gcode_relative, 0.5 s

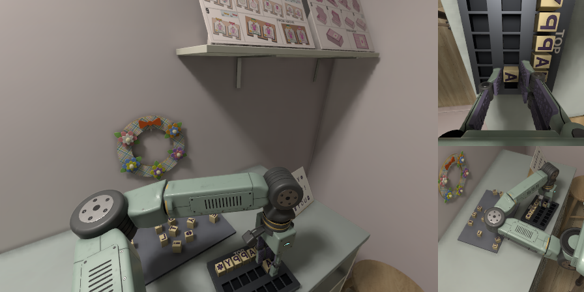R 440 -331 42, 0 0 -100, 99 -13 0, 31. Base. Camera 235 -48 532, 78 -48 -41, -52 -85 0

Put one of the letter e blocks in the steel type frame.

G91 G1 X25.4 Y4.2 Z33.8 A-0.1 B0.0 C23.7 S30.5
